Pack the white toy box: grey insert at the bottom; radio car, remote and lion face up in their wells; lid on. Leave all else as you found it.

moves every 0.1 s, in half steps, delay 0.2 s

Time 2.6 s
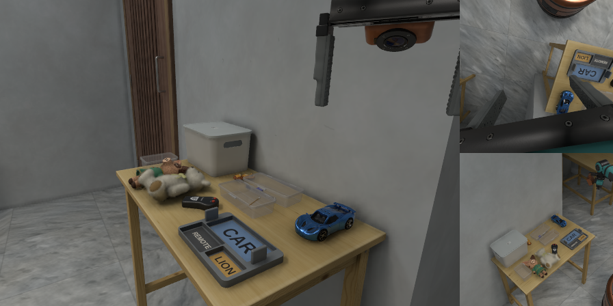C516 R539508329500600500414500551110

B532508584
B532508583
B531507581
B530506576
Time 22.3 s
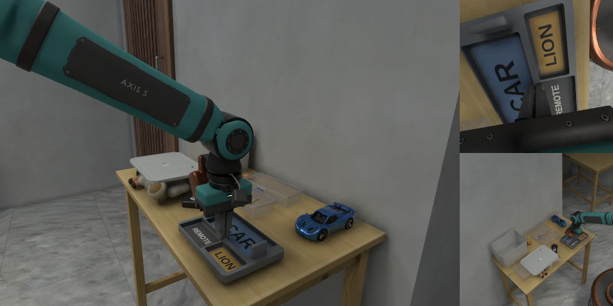C516 R497586385497600505415500447002

R492402599
R489412618
R490420628
R488428635
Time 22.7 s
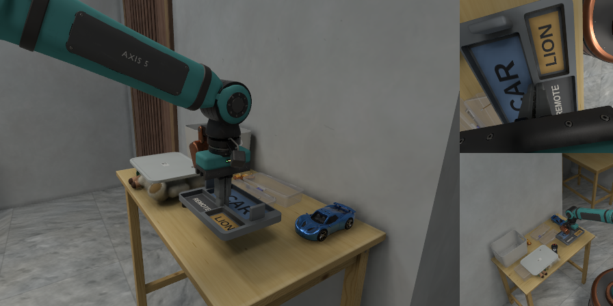C516 R497571396498600504415500447002

R489434637
R488438639
R487440641
R489442642
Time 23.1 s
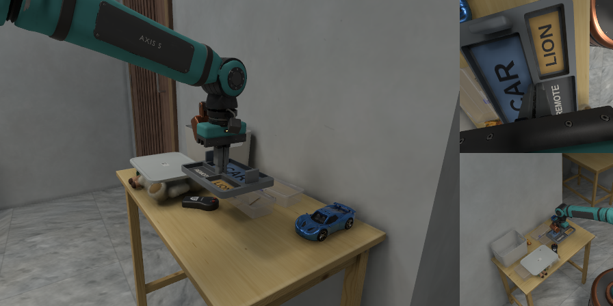C516 R495560417498600504415500447002

R488444643
R487448643
R485450644
R485454644
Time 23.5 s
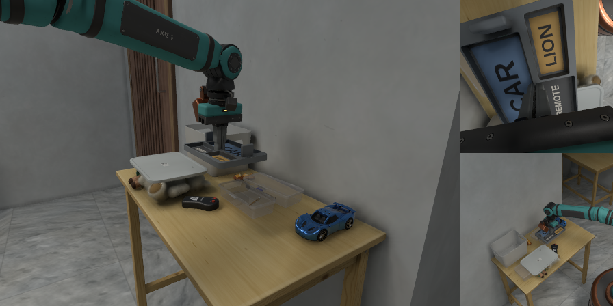C516 R494551439498600504415500447002

R485458647
R485464647
R484468649
R483472647
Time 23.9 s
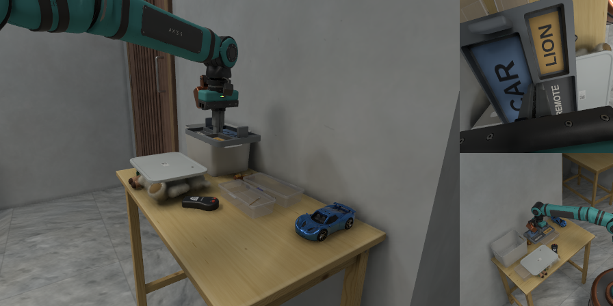C516 R492545462497600504415500447002

R483474647
R482478649
R483482650
R483490650
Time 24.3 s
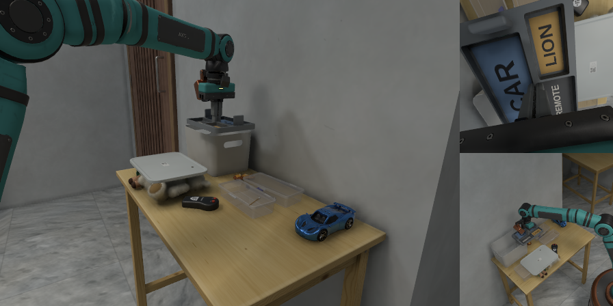C516 R490541485497600504415500447002

R483502647
R483518636
R486534616
R490546583
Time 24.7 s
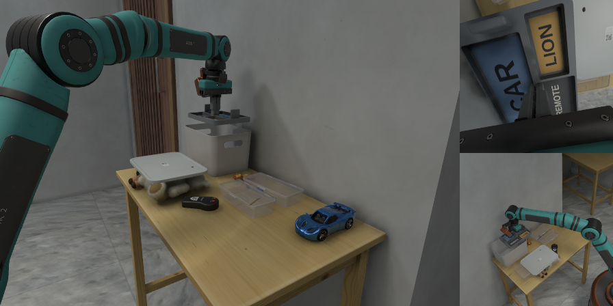C516 R487540508497600504415500447002

R492550550
R495536523
hold
hold
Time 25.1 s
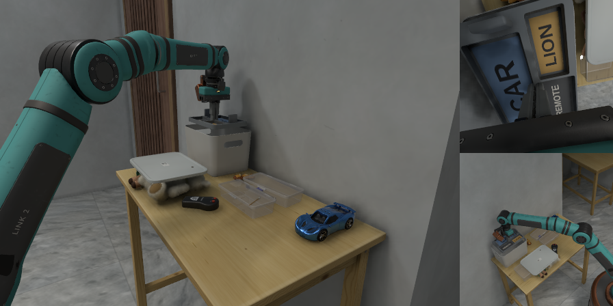C516 R486547521497600504415500447002

hold
hold
R498522496
R498550496
R496584495
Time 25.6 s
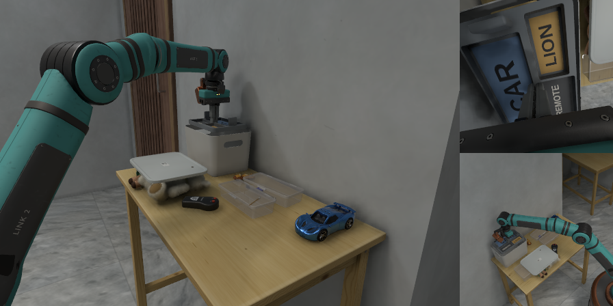C516 R486549522497600505415500447002

R497608498
R497624498
R498632496500498500500
R498626496
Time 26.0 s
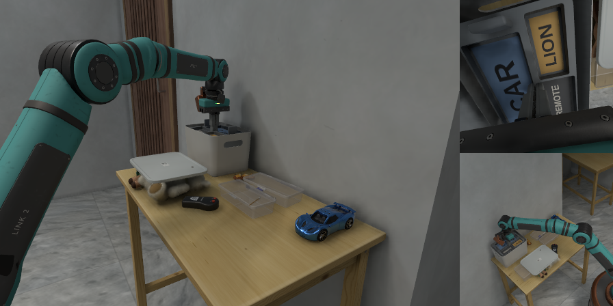C516 R486559522497600505415500447002

R498616496
R499592497
R499568497
R498540499
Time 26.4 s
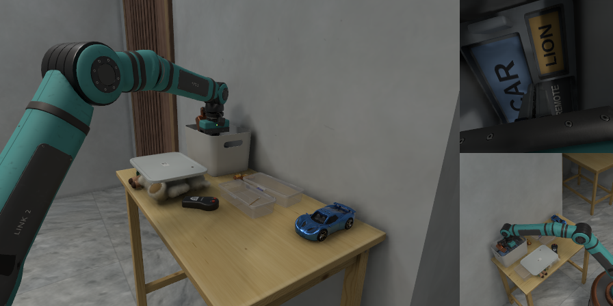C516 R486580522497600504416500446002

hold
hold
hold
hold
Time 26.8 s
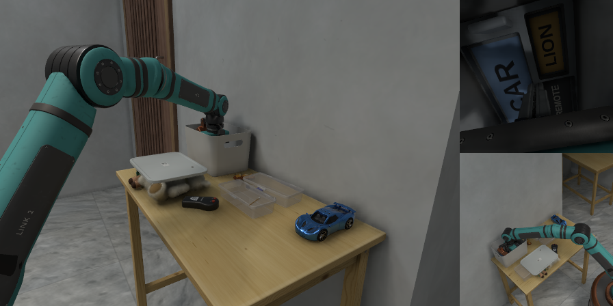C516 R486589522497600504416500446002

R499498497501500498528
hold
hold
R498496499500500500500
